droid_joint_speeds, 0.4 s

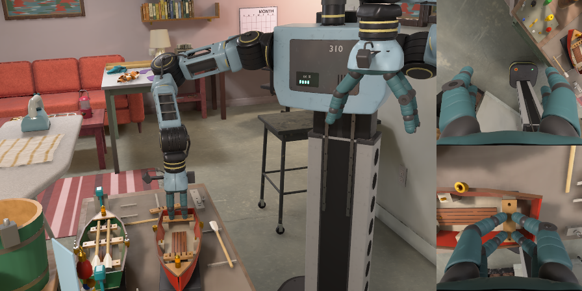R joints 63 70 -95 109 -111 64 7, 391 -315 101, 1 -1 -100, -80 -60 0, 6, tips 19 -11 130, 19 12 130, -19 11 130, -19 -11 131. L joints 126 41 -111 84 -64 97 -51, 508 226 470, 0 0 -100, 0 -100 0, 112, tips 19 66 131, 19 -66 131, -19 -66 131, -19 66 131. Torso joints 698. Base. Camera 1258 401 678, -79 -52 -32, -54 84 -4

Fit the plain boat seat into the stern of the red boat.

[-0.03, -0.03, -0.01, -0.05, -0.01, -0.04, -0.01, 1.00, 0.000, 0.000, 0.000, 0.000, 0.000, 0.000, 0.000, 0.000, 0.000, 0.000, 0.000, 0.000, 0.00, 0.00, 0.00, 0.00, 0.00, 0.00, 0.00, 0.00, 0.000, 0.000, 0.000, 0.000, 0.000, 0.000, 0.000, 0.000, 0.000, 0.000, 0.000, 0.000, 0.000, 0.000, 0.000, 0.000]
